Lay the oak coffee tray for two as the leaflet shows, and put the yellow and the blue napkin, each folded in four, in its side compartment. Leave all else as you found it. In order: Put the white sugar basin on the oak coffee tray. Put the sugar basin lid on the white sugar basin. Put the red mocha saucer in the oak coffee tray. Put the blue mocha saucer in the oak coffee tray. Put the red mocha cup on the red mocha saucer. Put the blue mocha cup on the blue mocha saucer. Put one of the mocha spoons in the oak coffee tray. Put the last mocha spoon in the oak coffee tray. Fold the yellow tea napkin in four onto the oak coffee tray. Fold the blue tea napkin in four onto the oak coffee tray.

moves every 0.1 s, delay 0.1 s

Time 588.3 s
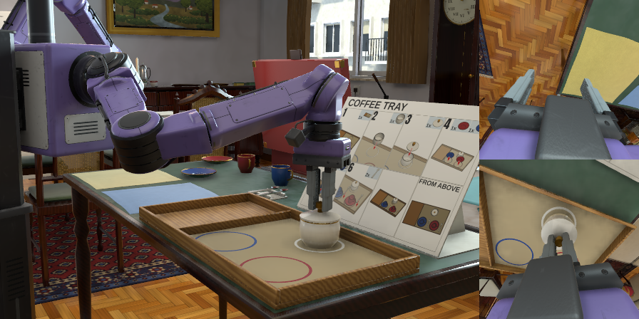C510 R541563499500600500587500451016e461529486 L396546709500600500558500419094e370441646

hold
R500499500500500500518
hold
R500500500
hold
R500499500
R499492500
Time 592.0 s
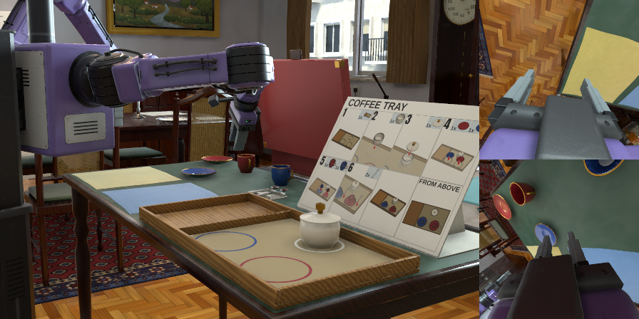C510 R499553651483585549527552419034e508496543 L396546709500600500559500419094e370441646

R485498563507509501500
R485498563508509501500
R485498563508509501500
R485498563508509500500e490499552
R485498563508509500500e486501553
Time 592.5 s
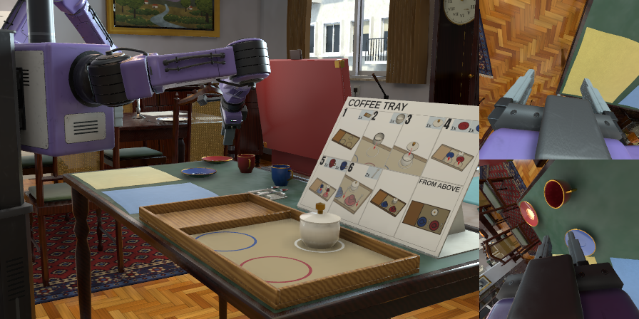C510 R491553680488580559514560422034e506494568 L396546709500600500558500419094e371441646

R486501562508509500500e482502553
R486506561508509500500e479505551
R488519554507508500500e478513547
R490531545506506500500e478518541
R494538531504504499500e482522530
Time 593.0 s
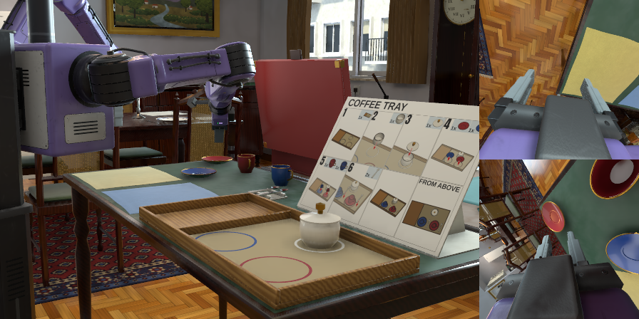C510 R484557707496573568503568427034e496498591 L396546709500600500559500419094e370441646

R497537520503503499500
R499530510
R500522505502501499500
R500512502
R500505501
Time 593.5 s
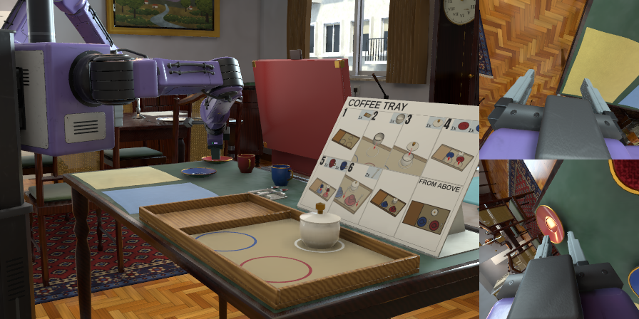C510 R483572714499571570501570429034e492505597 L396546709500600500558500419094e371441647

hold
hold
R501503504500500500482
R502507508
R502511512
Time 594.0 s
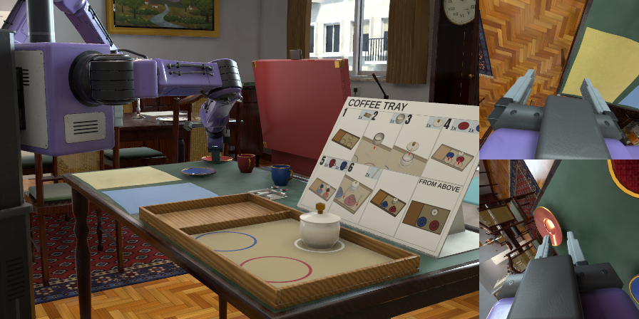C510 R483574716499571571501571429016e490507598 L396546709500600500559500419094e371441647

R501512513
R500511512
R500509509
R500505505
hold
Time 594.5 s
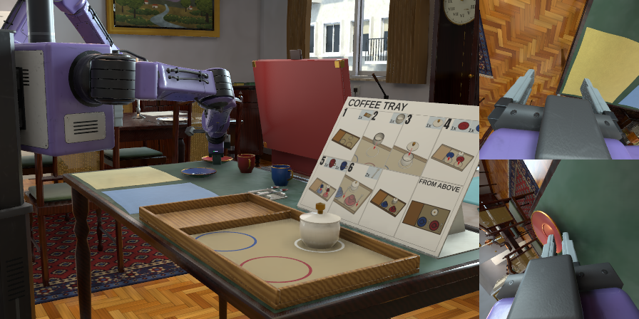C510 R483578720499571571501571429016e486512603 L396546709500600500559500419094e371441647

hold
R501500500
hold
hold
R500500500500500500484
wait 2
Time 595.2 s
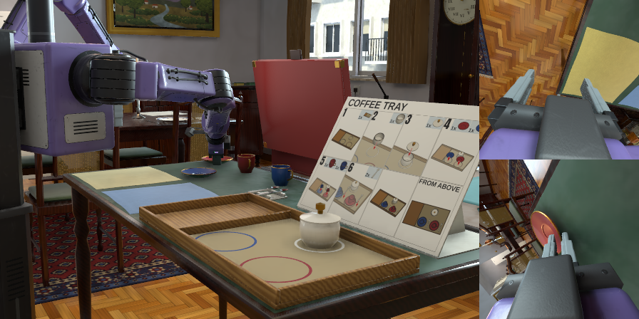C510 R483578721499571571501571429007e486512603 L396546709500600500558500419094e371441647

hold
R500501500
R500494500
R500485500
R500476499e505487496
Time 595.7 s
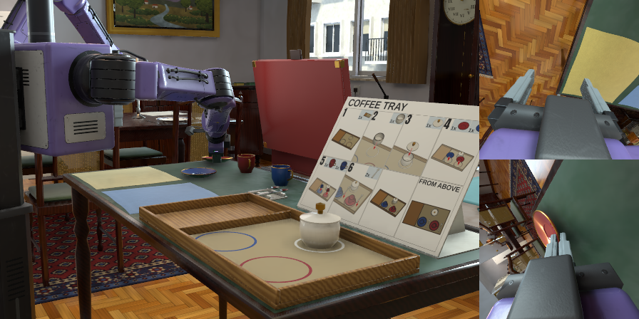C510 R483576721499570571501571430006e486510602 L396546709500600500559500419094e371441647

R500469496499499500500e509486491
R501464486499495500500
R502462473500491500500
R503470458500485500500
R503483446500481500500
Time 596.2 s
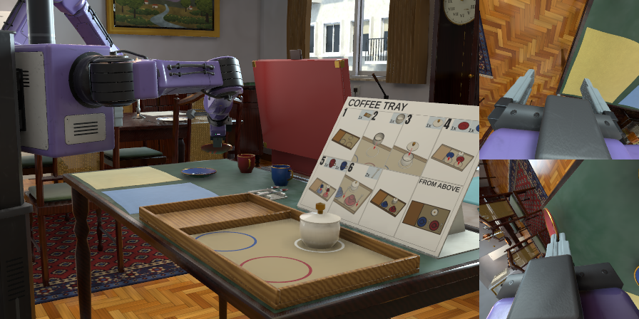C510 R484561712492571570509571430004e495502592 L396546709500600500559500419094e370441646

R503493440500478501500e532511443
R503498438500478501500e526516441
R504500438500478501500e519518445
R503500438500477500500e514513446
R504500437500477500500e509512450
